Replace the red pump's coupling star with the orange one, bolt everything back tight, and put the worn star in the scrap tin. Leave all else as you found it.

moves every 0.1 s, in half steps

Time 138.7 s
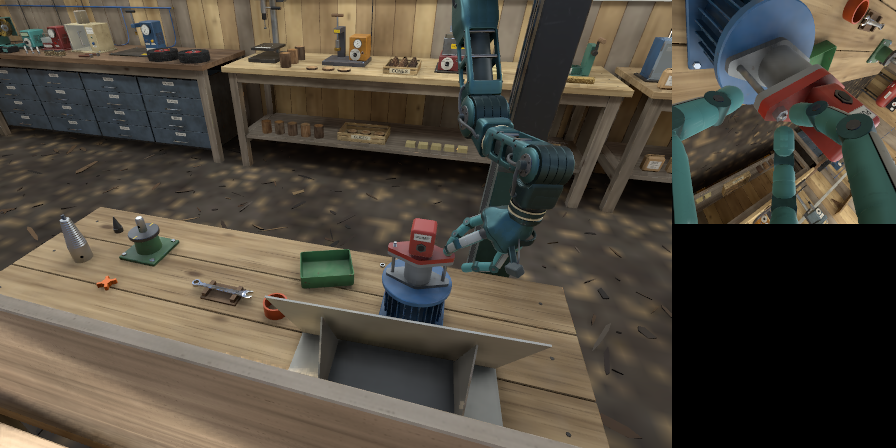C534 R560616407444572541442430542033t500454652i512507653m488507653e580562456

R488506493500606500500
R493514497500568500500
R498518501499520498500
R506514506499470498500
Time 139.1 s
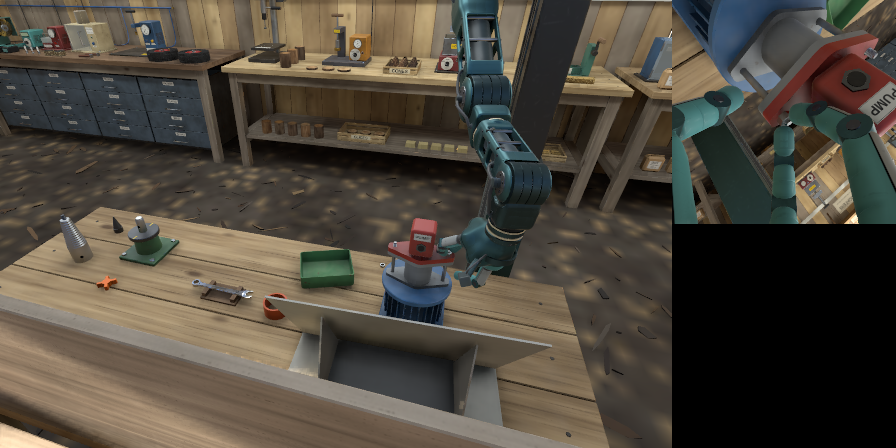C534 R558619406471572563470430565033t500454652i512507653m487507653e574551446

R510504508498438501500
R511504512498424501500i499499499m502499499
R509504513500422500500i498499498m503498499
R506502513502422499500i496498497m504498498
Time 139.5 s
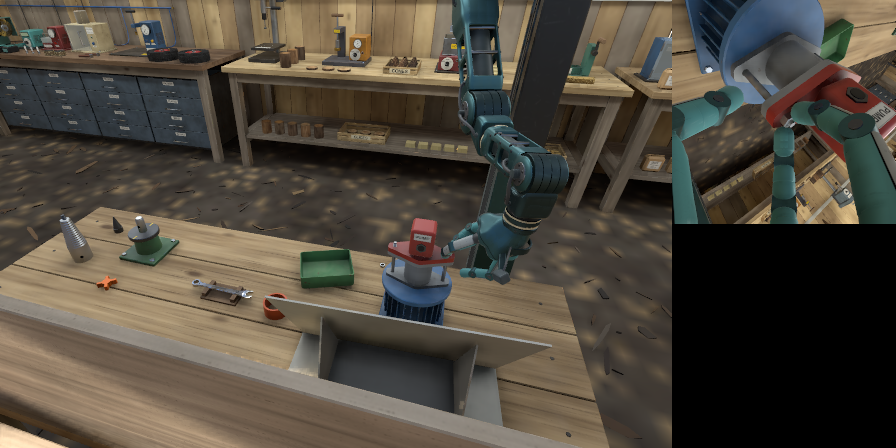C534 R560619407444572541443431544035t500454652i514508653m487507653e580563457

R503502512503422501500i494497496
R502502513501420502500i494496497m504498499
R500502514501422502500i494497498
R499504513503422501500i495497500
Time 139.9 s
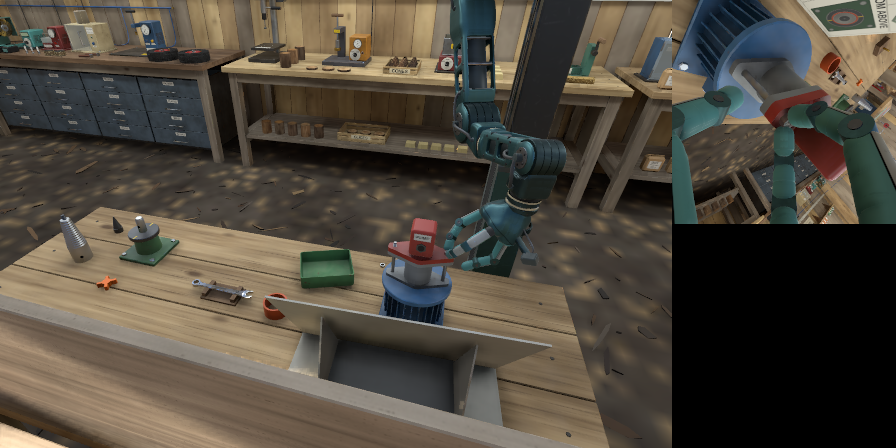C534 R560619408431572504428431506032t500454652i511506651m488507652e582573472

R497504514503422501500
R494504513502422499500i497498500m503498499
R493504512502426499500i498499500m502499499
R496494508501452502500
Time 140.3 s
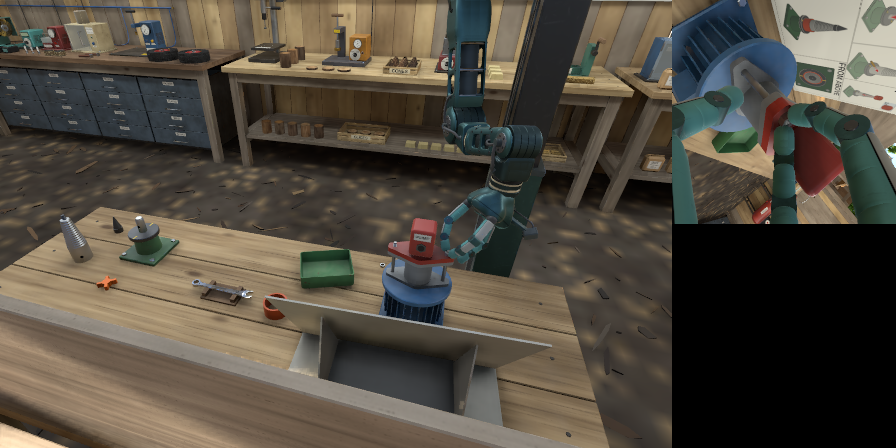C534 R560618410439572467436431467032t500454652i511507653m489507652e580579487

R497484502501490502500
R500488493503544501500i501501499m499501500
R506494484500590500500
R507498481500610500500
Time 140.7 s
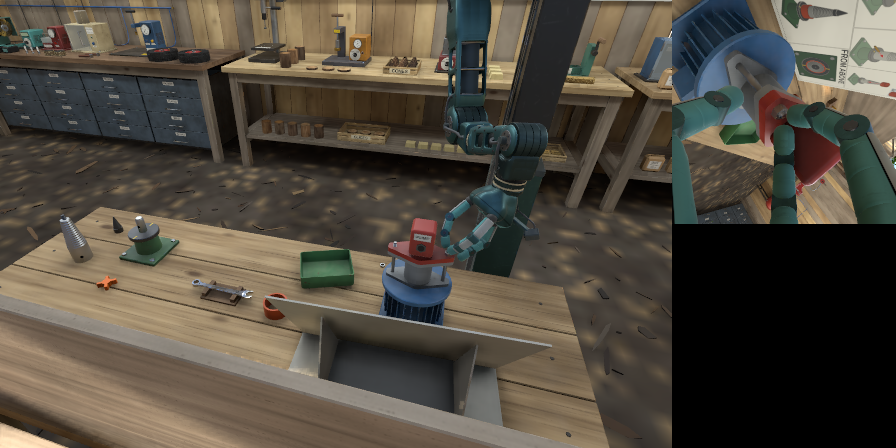C534 R559616409434572478432431477030t500454652i510506652m489506652e581576479

R502500482500616500500
R494500484500616500500
R492500488499614498500
R489504491499614498500
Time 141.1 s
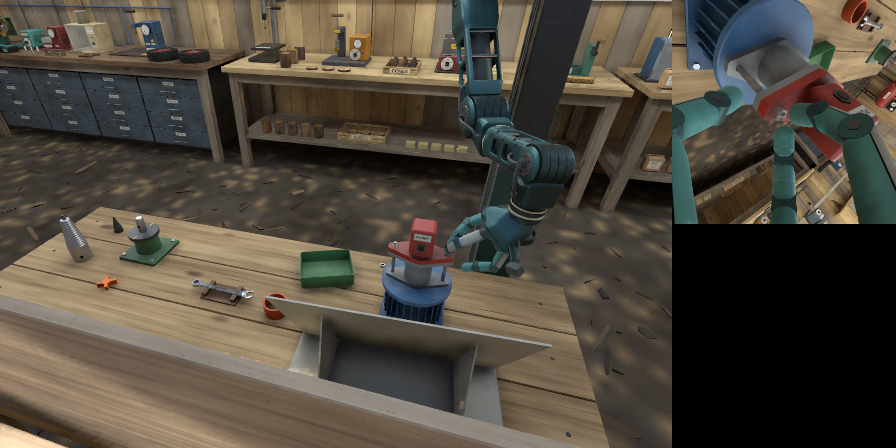C534 R560616407439571535438430536033t500454652i512507652m488507652e580563457

R487508492499606498500
R493514497499566498500
R499518503500520500500
R507512507500472500500
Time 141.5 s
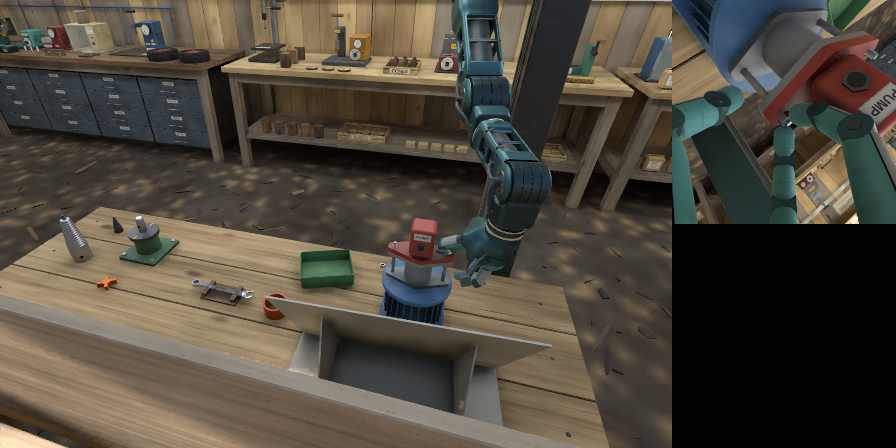C534 R559619406471572563470430565033t500454652i512507652m488507652e574551446

R510504508500438500500
R509504511500424500500m502499500
R508502512500422500500i498499500
R506502513500422500500m503498500
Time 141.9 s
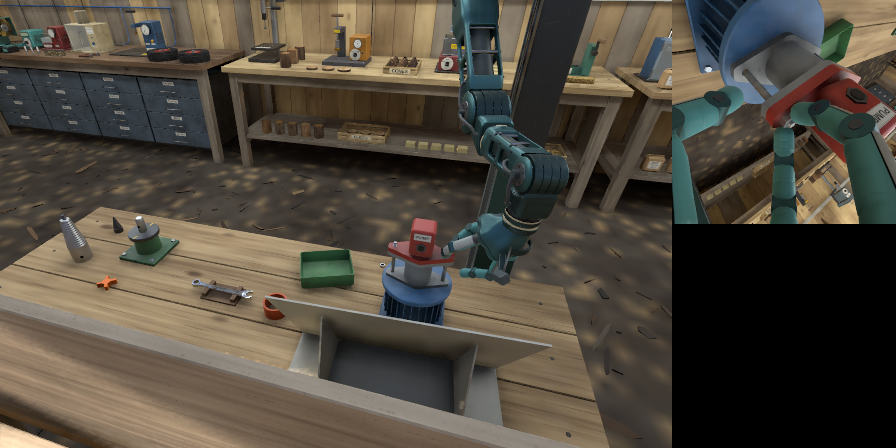C534 R560619407444572541442431543034t500454652i514508653m488507653e580563457

R503502512500422500500i495497499
R502502513503422501500i494497498
R500504514503422501500i493496497
R497504514501422502500i494497496m503498498
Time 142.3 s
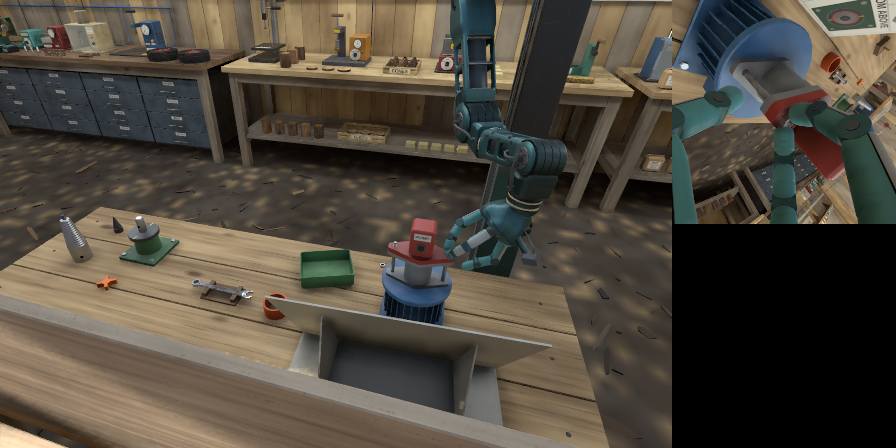C534 R560619408431572505428431506033t500454652i512507653m487507653e582573472

R494504513500422500500i495497497m504498497
R494504513502422499500i497498497m503498497
R493502512503426501500i498499498m504498497
R496492508501452502500i499499498m504497497
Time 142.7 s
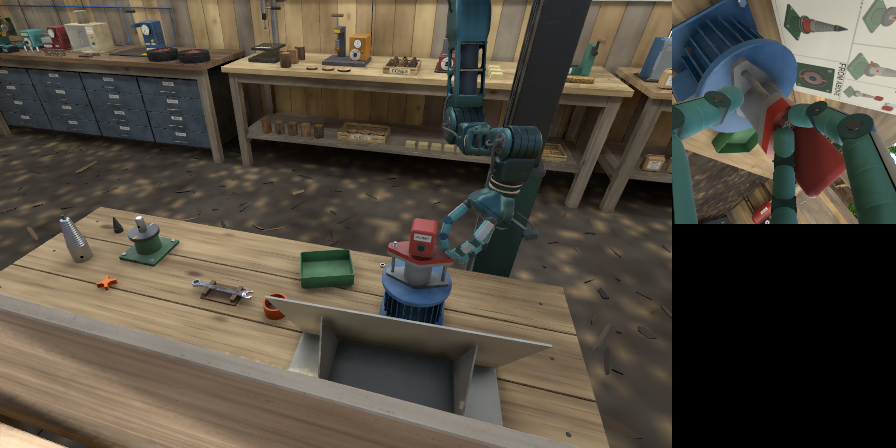C534 R560619410439572467436431467033t500454652i512507652m488507652e580579487

R498482504i499499499m504497498
R498486501i501501501m499501502
hold
hold
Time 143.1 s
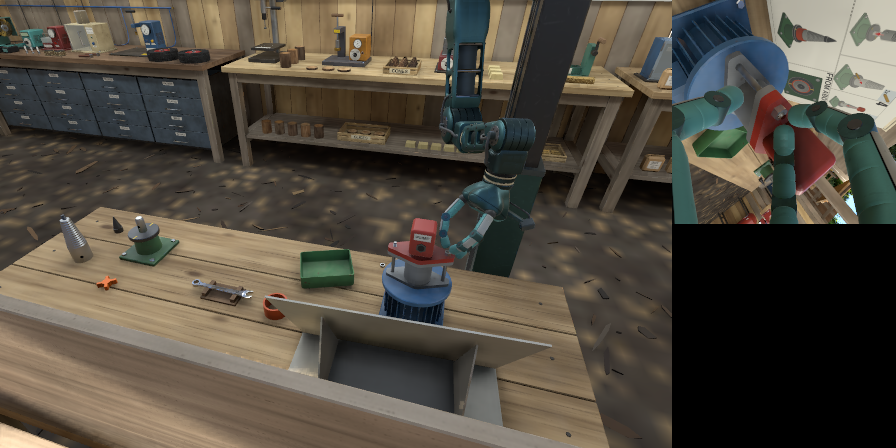C534 R559616410441572463439430462032t500454652i512507652m489506652e579580488

R501500502
hold
hold
R503500493500548500500
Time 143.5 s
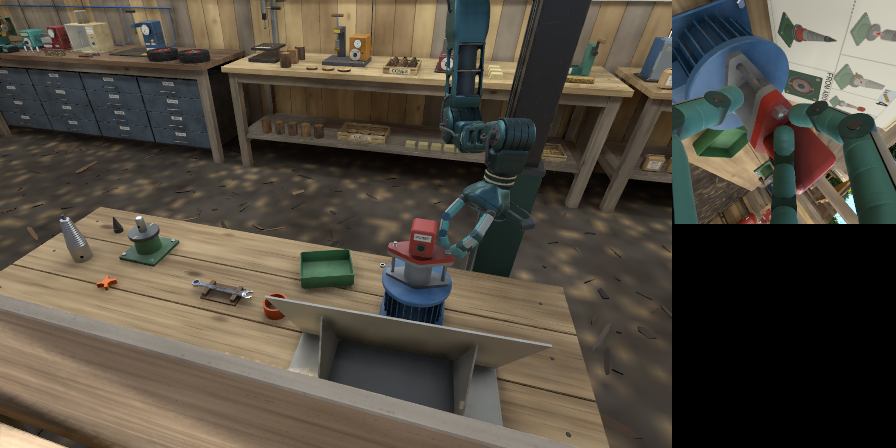C534 R560616410441572463439430462032t500454652i512507652m488507653e579580488

R504500485500594500500
R506498479500612500500
R501500480502614499500
R496500483499616498500
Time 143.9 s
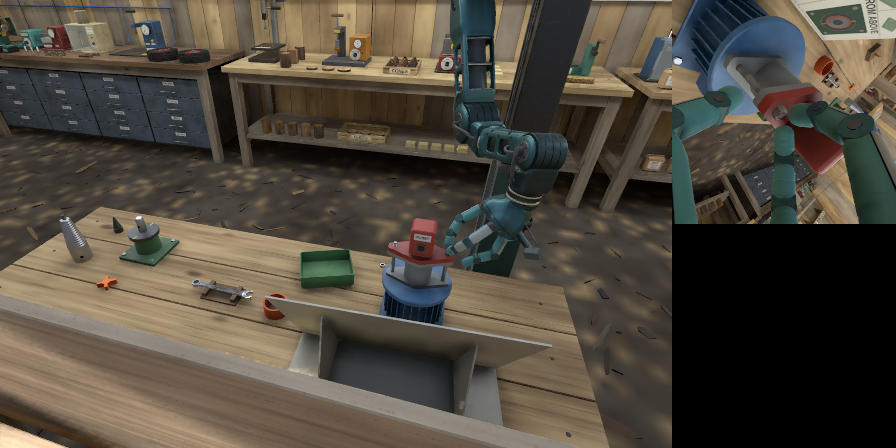C534 R560616408430572506429430507032t500454652i512507652m488507653e582570467

R492500488499616498500
R489504491499614498500
R487508492500606500500
R493514497500566500500
